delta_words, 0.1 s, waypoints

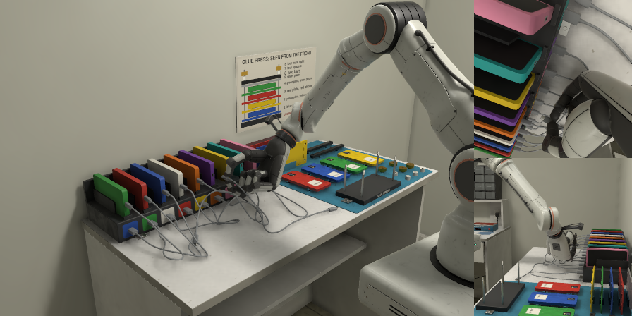R -40 471 1142, -90 5 -44, 8 100 -4, 0, tips 24 53 155, 26 78 156, 9 64 89, -14 61 79, -31 59 72. Base. Camera 572, -1 34 94, 100 2 0

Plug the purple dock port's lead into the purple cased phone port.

R right 26 near 17 tipaway 10 cw 6 tipright 15t501507496i501496498m500499501r500500499l501500501 B500500500
